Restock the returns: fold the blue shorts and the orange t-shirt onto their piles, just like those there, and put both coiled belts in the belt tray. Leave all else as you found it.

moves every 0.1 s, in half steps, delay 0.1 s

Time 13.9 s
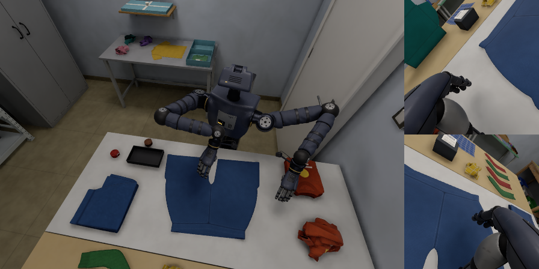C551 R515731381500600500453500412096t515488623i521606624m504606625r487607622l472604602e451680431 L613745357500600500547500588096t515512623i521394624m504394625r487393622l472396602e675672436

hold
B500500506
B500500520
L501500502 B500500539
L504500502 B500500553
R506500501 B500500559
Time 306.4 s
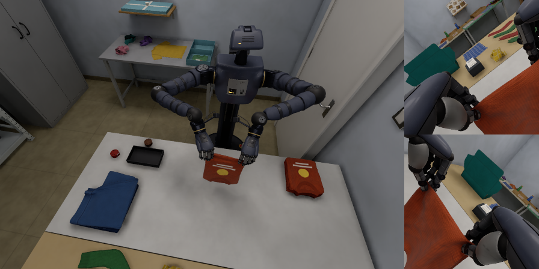C551 R514698379514598483534480408001t517536625i522553626m502551626r487547622l472549609e442671466 L552698373486598483530521593002t515464625i521446627m502447627r487454621l472452609e641644435

hold
hold
hold
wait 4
R503498498499504498500 L503498490498504501500
R508498491496508498500 L504498479496508501500
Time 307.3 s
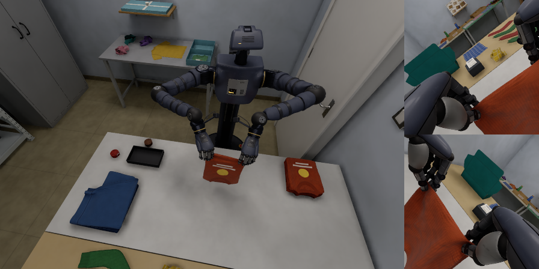C551 R514698379514598483533479408001t517536625i522553626m502551626r487547622l472549609e442671466 L552698373486597483530521593002t515464625i521446627m502447627r487454621l472452609e641644435

R515498484493512500500 L508498467494512502500
R517498480492516499500 L509498458494514505500
R519496478492518499500 L509498456492516506500
R520498480490518500500 L508496454492516506500
R520498480490518500500 L508498454494516505500
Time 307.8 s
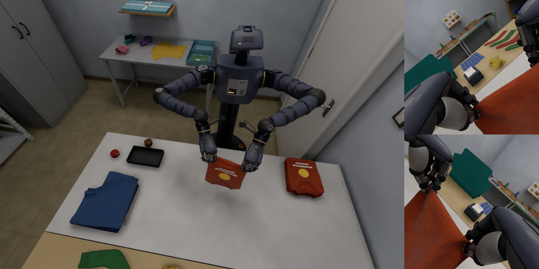C551 R518697374512596475520473406001t517536625i522553626m502551626r487547622l472549609e446671462 L554697362480596479541527587002t515463625i521446627m502448627r487454621l472452609e643648434

R519496478492518499500 L508498454491516504500e499516496
R520496477492518499500 L506498455491516504500
R520496477490518500500 L509496456492516506500
R519498478490518500500 L509496456492516506500i498524489
R519498478492518499500 L508496454491516504500
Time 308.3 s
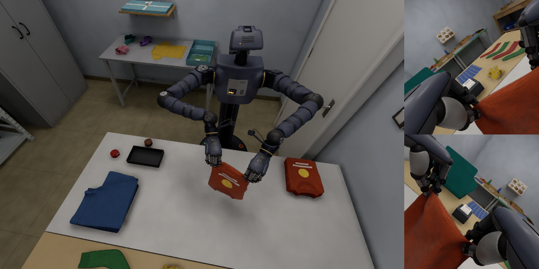C551 R523697368508593465504465407001t516536625i522553626m502551626r487547622l472549609e452672456 L555697349472593476552535578001t515463625i521446627m502448627r487454621l472452609e642654432

R520498480492518499500 L507498452491516504500
R520498480490518500500 L508498454492516503500
R519498478490516500500 L510498453492516503500
R519498478492516499500 L509496456491516504500
R515498484493514500500e531498482 L508498464492514503500
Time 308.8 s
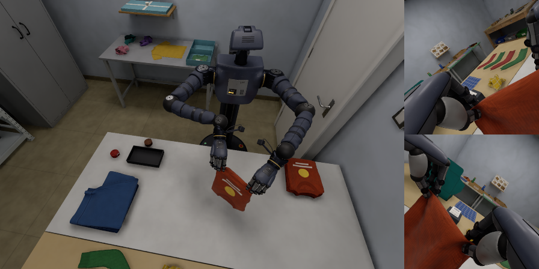C551 R528696361502590457489457410001t516536625i522553626m502551626r487547622l472549609e461674449 L557696336465590475561542567001t516463625i522446627m502448627r487454621l472452609e637667428

R512498489496510501500e522492486 L504500475494510502500
R505498496497506500500 L502500489
hold
hold
R501498502
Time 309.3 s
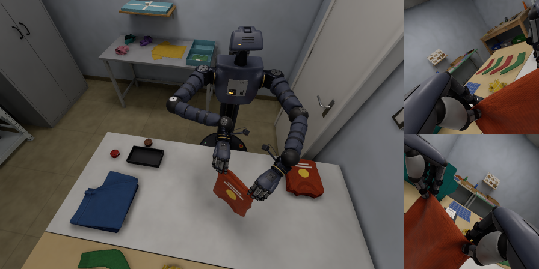C551 R530696359499589454483455413001t516536625i522553626m502551626r487547622l472549609e466673446 L558696332462589474564545562001t516463625i522446627m502448627r487454621l472452609e630672427

hold
hold
hold
L500498500 B506500507
B517500523
R502502496 L504502495 B530501541
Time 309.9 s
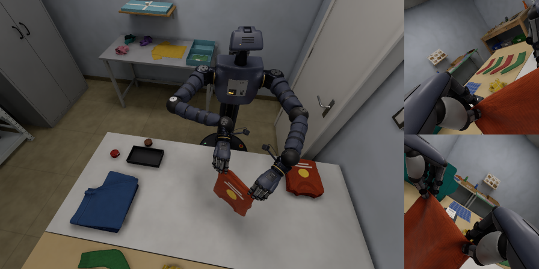C551 R531696358499589454483454413001t516536625i522553626m502551626r487547622l472549609e467673445 L559696332462589474564545562001t516463625i522446627m502448627r487454621l472452609e631672426

R509506488 L509508488 B541502554
Ri497477489 L512510489 B547503561
B548503562
B543502556
B535502545
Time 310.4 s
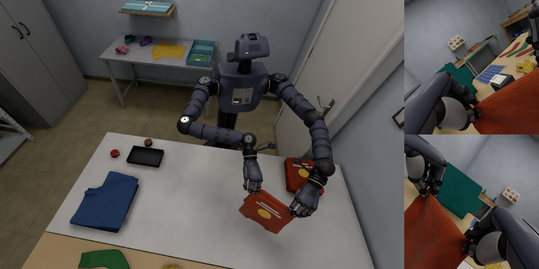C551 R567697332509589455501455411001t516537625i521553627m502551626r487547622l472549609e486673406 L600697312468589467550545574001t516463625i522446627m502448627r487454621l472452609e651672421

R493494508 B523501531
L495494506 B510500514
R492496506 L491494504 B501500511
B499500525
L500494507 B499500544
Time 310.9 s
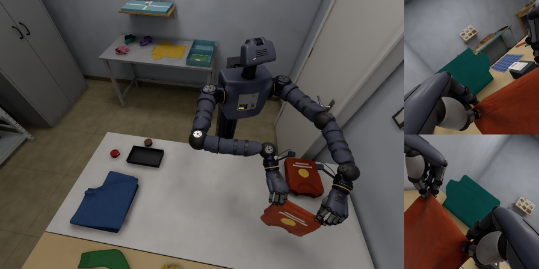C551 R587696323513589456511455411000t516537625i521554627m502551626r487547622l472549609e499673387 L622697306472589464542545579001t516463625i522446627m502448627r487454621l472452609e661672420

R511500502 L514502502 B500500557
B500500564
B500500562
B500500554
B500500540
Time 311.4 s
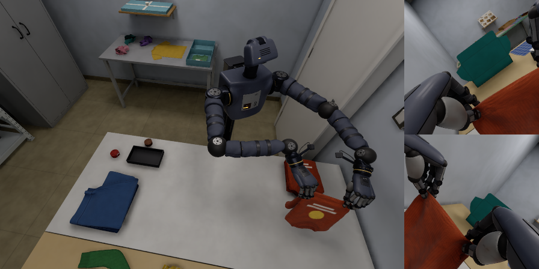C551 R623696332522589460529455416000t516537625i521554627m502551626r487547622l472549609e523673376 L661697323480589459525545586001t515463625i522446627m502447627r487453622l472452609e675672441

B500500523
R496500495 L496500495
Le498490497
L495498496
R497500502
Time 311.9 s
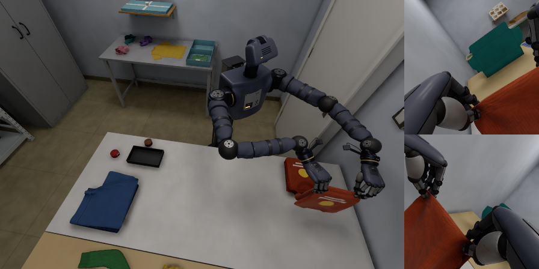C551 R635696337525589461535455418000t516537625i521554627m502551626r487547622l472549609e533673373 L674696331483589457518545587001t515463625i522446627m502447627r487453622l472452609e679672450

hold
hold
hold
hold
hold
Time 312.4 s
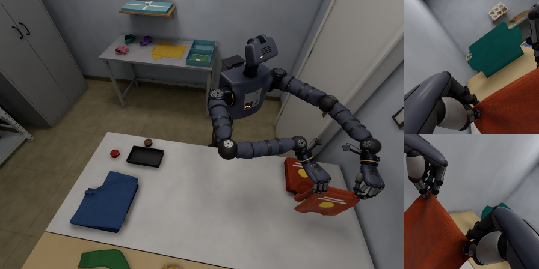C551 R635696337525589461535455418000t516537625i521554627m502551626r487547622l472549609e533673373 L673696330483589457518545587001t515463625i522446627m502447627r487453622l472452609e679671450

R498498501
hold
R500500500
hold
hold
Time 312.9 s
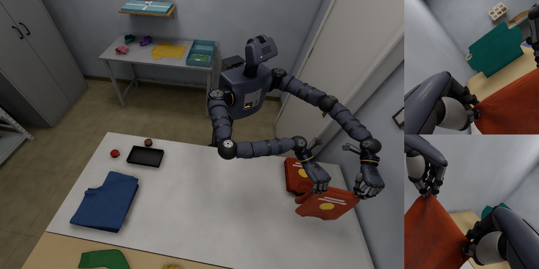C551 R635696337525589461535454418000t516537625i521554627m502551626r487547622l472549609e533673373 L673696330483589457518545587001t515463625i522446627m502447627r487453622l472452609e679671450

hold
hold
hold
hold
hold
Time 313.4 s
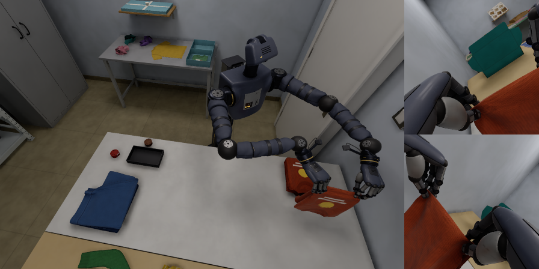C551 R635696337525589461535454418000t516537625i521554627m502551626r487547622l472549609e533673373 L673696330483589457518545587001t515463625i522446627m502447627r487453622l472452609e679671450

hold
hold
hold
hold
hold
